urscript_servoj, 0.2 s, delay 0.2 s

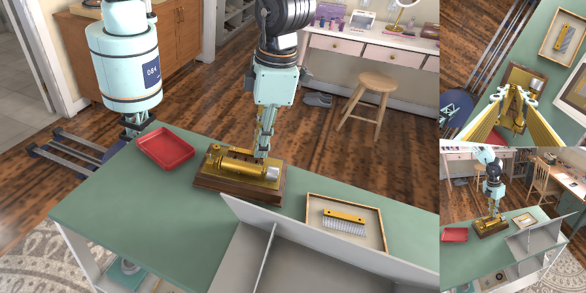R joints 29 45 95 0 40 128, 759 -397 98, 1 0 -100, 39 -92 0, 20. Torso joints 165. Base. Camera 872 -965 576, -28 71 -65, 91 41 4
servoj([0.5004, 0.7897, 1.6572, 0.0087, 0.6906, 2.2305])
rq_move(226)
set_torso([0.165])
set_base([0.000, 0.000, 0.0000])

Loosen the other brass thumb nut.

servoj([0.4990, 0.7905, 1.6521, -0.0022, 0.7005, 1.5727])
rq_move(232)
set_base([0.000, 0.000, -0.0001])
